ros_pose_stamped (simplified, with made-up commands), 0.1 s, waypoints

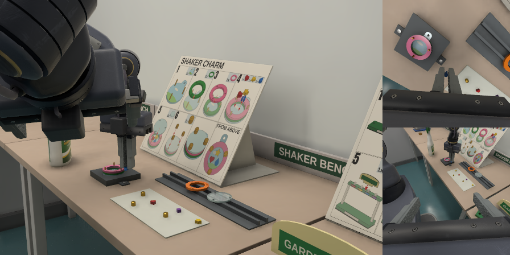R 279 -92 266, 25 82 -51, 96 -25 8, 110. L 464 363 58, 0 0 -100, 70 -71 0, 7. Camera 200 -570 370, 40 89 -23, 91 -41 1
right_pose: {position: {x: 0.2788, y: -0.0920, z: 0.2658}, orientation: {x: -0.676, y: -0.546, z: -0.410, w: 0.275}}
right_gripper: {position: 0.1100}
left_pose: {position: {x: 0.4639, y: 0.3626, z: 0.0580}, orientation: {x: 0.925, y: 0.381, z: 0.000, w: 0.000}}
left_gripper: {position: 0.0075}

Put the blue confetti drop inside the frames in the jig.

right_pose: {position: {x: 0.2788, y: -0.0918, z: 0.2658}, orientation: {x: -0.676, y: -0.546, z: -0.411, w: 0.275}}
left_pose: {position: {x: 0.4568, y: 0.3950, z: 0.0577}, orientation: {x: 0.950, y: 0.312, z: -0.001, w: 0.000}}
left_gripper: {position: 0.0052}
